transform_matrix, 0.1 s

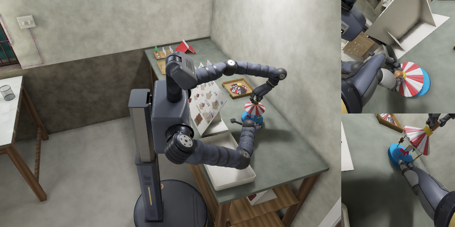R 509 227 3, 3 5 -100, 53 85 6, 29, tips 55 104 74, 27 144 97, 5 153 102, -18 145 97, -40 123 85. L 562 371 167, 0 0 -100, 97 23 0, 17, tips 16 -31 124, 24 -62 125, 6 -65 124, -10 -43 56, -22 -42 51. Base. Camera 64 -945 1273, -3 74 -68, 100 1 -3
right matrix: -0.848 0.528 0.032 0.509 0.529 0.847 0.046 0.227 -0.003 0.056 -0.998 0.003; gripper: 0.029; thumb: 0.055 0.104 0.074; index: 0.027 0.144 0.097; middle: 0.005 0.153 0.102; ring: -0.018 0.145 0.097; little: -0.040 0.123 0.085
left matrix: -0.228 0.974 0.002 0.562 0.974 0.228 -0.001 0.371 -0.002 0.002 -1.000 0.167; gripper: 0.017; thumb: 0.016 -0.031 0.124; index: 0.024 -0.062 0.125; middle: 0.006 -0.065 0.124; ring: -0.010 -0.043 0.056; little: -0.022 -0.042 0.051
base: 0.000 0.000 0.000

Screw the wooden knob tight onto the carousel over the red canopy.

right matrix: -0.847 0.531 0.002 0.508 0.531 0.847 0.004 0.223 0.000 0.005 -1.000 -0.005; gripper: 0.014; middle: 0.005 0.138 0.116; ring: -0.018 0.144 0.098
left matrix: -0.241 0.971 0.002 0.563 0.971 0.241 -0.001 0.369 -0.002 0.002 -1.000 0.165; gripper: 0.003; thumb: 0.015 -0.033 0.123; index: 0.024 -0.061 0.125; middle: 0.006 -0.064 0.124; ring: -0.010 -0.043 0.055; little: -0.021 -0.041 0.051
